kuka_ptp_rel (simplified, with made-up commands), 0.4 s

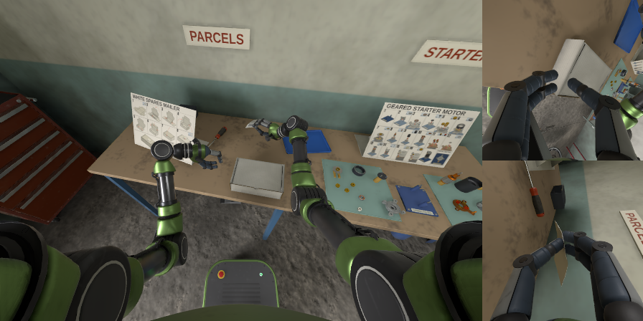R joints 3 36 69 33 -82 -55, 796 -83 999, 57 80 -17, 10 14 99, 0, tips 0 -6 144, 12 7 146, -12 8 146. L joints 9 12 113 74 -93 123, 548 109 995, 18 -54 -82, 20 -80 57, 15, tips 0 16 145, 12 -15 146, -12 -15 146. Torso joints 592. Base. Head 0 53. Camera 109 -1 1589, 60 0 -80, 0 -100 0

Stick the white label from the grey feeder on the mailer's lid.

R: PTP_REL {A1 -0.04, A2 0.19, A3 -0.45, A4 -0.03, A5 0.18, A6 -0.08}
R: GRIP(0.5)
L: PTP_REL {A1 0.03, A2 0.13, A3 -0.31, A4 0.02, A5 0.02, A6 -0.11}
L: GRIP(14.9)
SET_base({forward -85.4, left -76.5, turn_left -6.00})
